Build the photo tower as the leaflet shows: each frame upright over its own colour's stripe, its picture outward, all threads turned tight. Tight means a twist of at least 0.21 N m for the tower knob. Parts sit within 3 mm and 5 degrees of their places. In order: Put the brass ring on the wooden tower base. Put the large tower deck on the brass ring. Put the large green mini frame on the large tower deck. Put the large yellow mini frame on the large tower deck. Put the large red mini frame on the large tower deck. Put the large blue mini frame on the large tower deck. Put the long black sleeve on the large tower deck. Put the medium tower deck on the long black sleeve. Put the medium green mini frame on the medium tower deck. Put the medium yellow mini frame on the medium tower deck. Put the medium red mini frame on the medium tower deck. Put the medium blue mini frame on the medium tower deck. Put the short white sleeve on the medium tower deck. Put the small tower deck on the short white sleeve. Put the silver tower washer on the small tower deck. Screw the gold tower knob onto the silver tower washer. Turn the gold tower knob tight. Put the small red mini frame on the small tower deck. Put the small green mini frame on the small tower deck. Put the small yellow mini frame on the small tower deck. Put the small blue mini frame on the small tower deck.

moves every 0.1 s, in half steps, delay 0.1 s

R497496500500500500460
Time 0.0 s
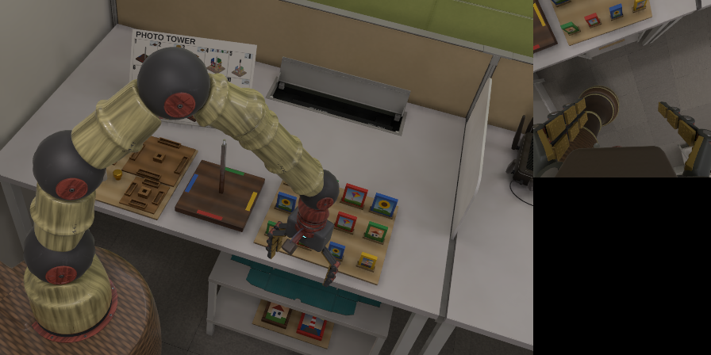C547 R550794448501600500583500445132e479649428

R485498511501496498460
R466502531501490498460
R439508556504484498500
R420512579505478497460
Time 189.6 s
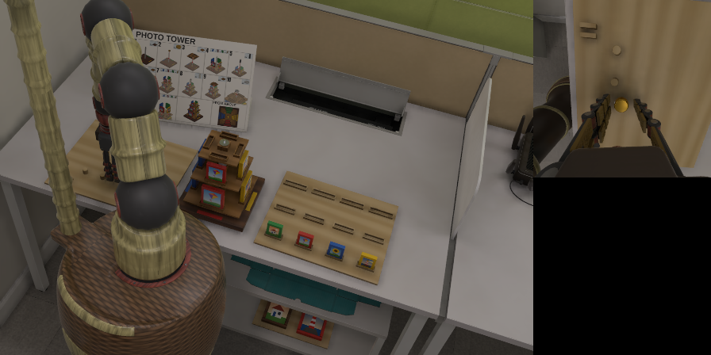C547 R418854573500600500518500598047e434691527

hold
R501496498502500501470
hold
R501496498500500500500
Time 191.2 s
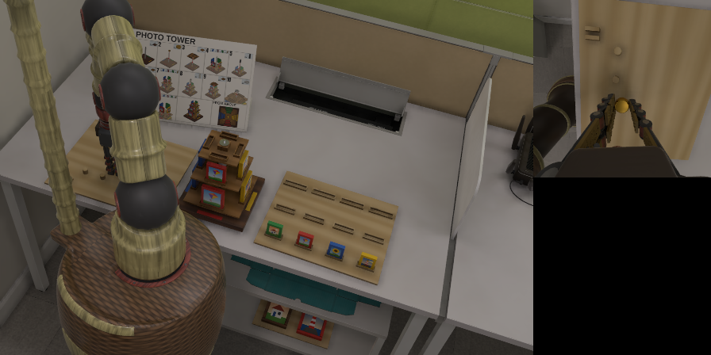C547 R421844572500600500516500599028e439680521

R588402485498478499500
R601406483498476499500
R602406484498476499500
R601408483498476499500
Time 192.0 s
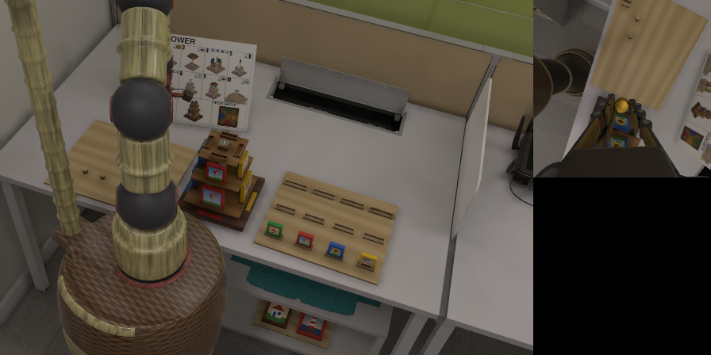C547 R459806566499600501483499599028e463654498

R605414484500474497500
R606432482498474499500
R604450483498476499500
R594470485498478499500
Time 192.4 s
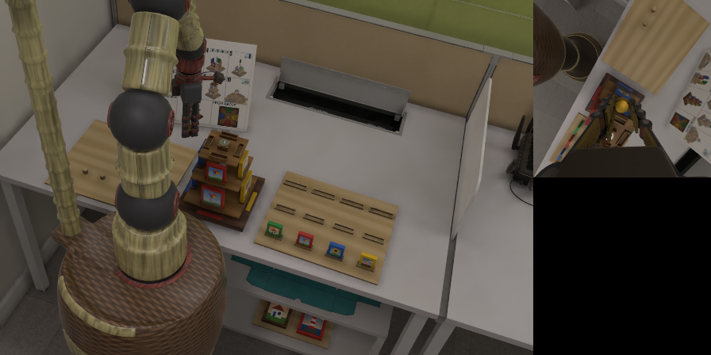C547 R480791563499600501466499594028e470648488

R580482486500480497500
R562490489500484497500
R543492492500490497500
R524494494
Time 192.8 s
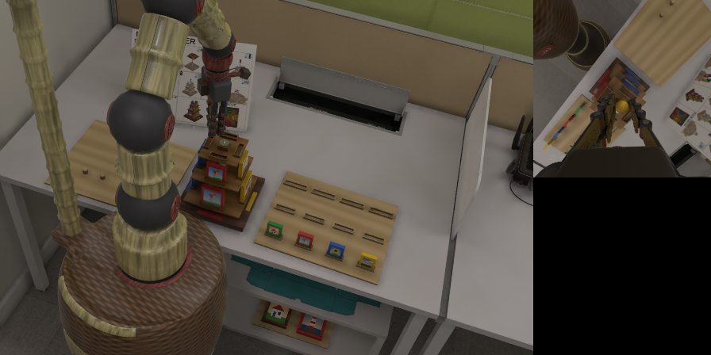C547 R495788560499600501455499589028e474647486

hold
hold
R501498498500498500500
R501496498
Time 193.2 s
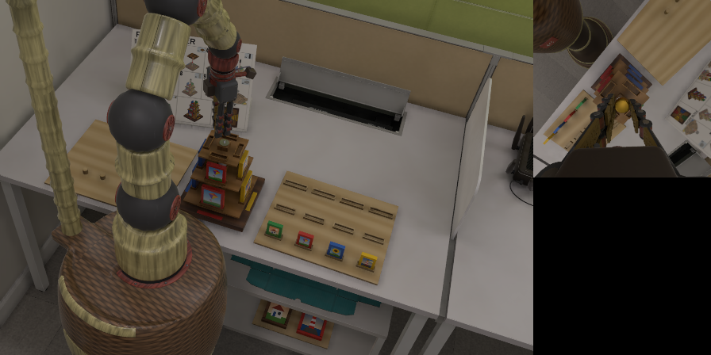C547 R497788560500600500454500589028e475647486

hold
R500496497
hold
hold
hold
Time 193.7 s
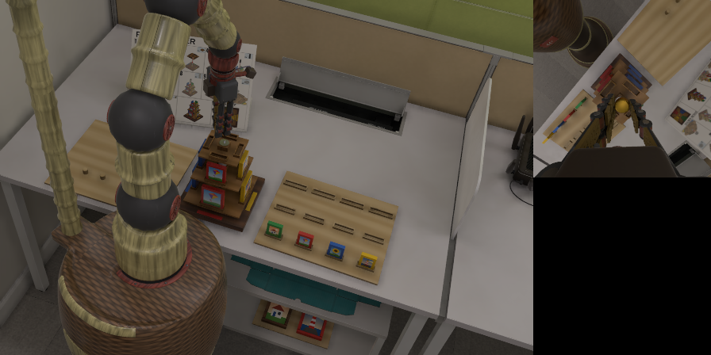C547 R497788560500600500453500588028e475647486

R500496494
hold
hold
hold
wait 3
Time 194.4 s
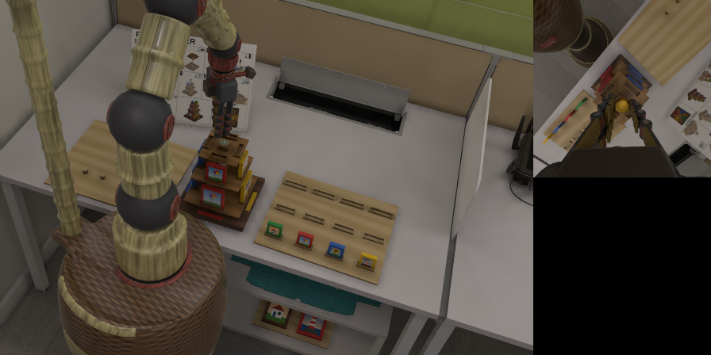C547 R497788560500600500453500588028e475647486

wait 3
R501496498
hold
hold
R501496496
hold
hold
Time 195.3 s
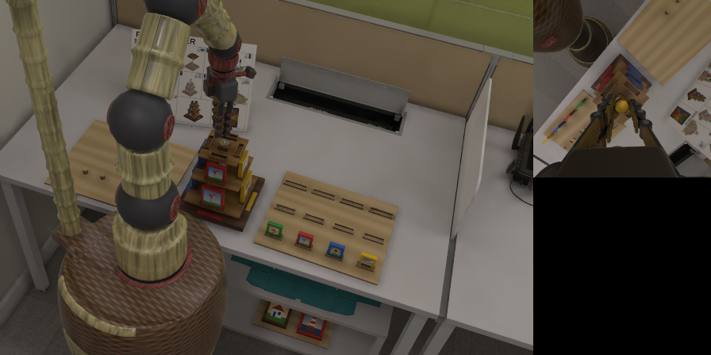C547 R497788560500600500453500588028e475647486

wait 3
R508502499
R517508501
R521512502500502500500
R518510500
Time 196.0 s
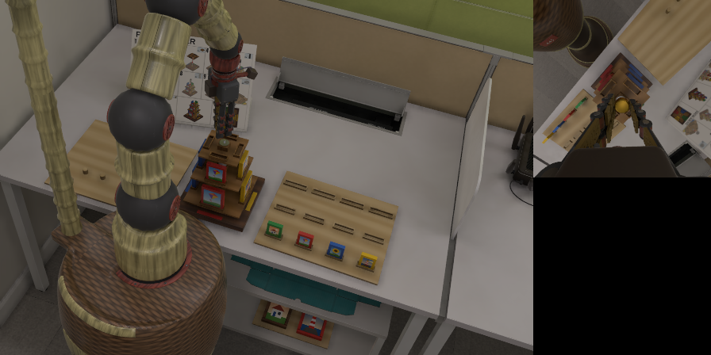C547 R499789561500600500453500588028e476648488

R511506499
R504504498501500498500
R500506497
R500508497
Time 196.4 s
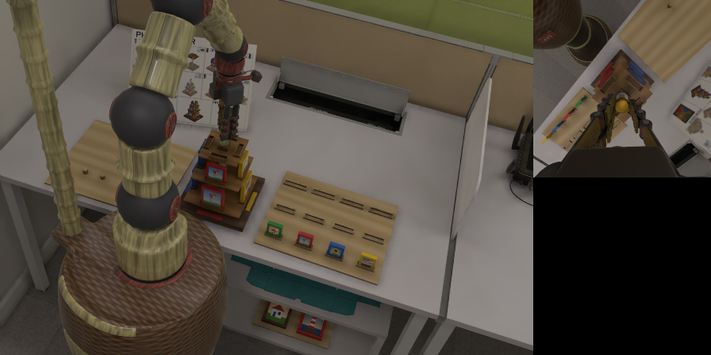C547 R501792561500600500454500589028e477649489

R500508497
R500508497
R500510497
R501510496
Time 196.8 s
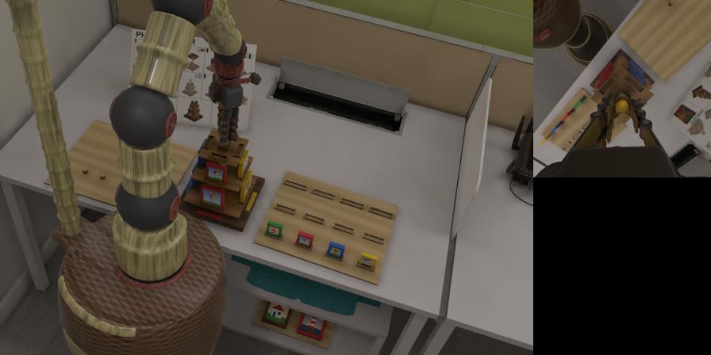C547 R501794561500600500454500589028e477650491

R500506497
R500500497
hold
hold
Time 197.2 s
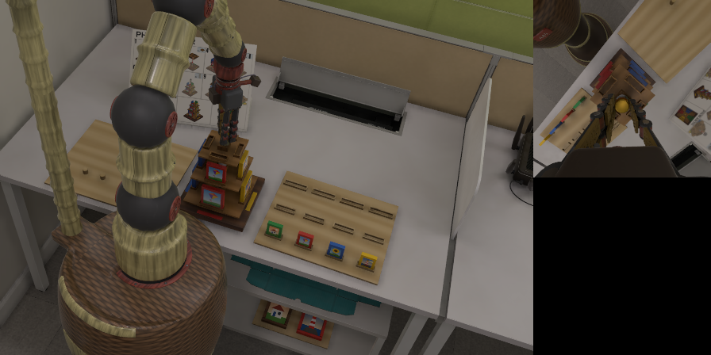C547 R501795561500600500454500589028e477650491

R500500497500548500500
R500500497500598500500
R500500497500624500500
R500500497501626498500
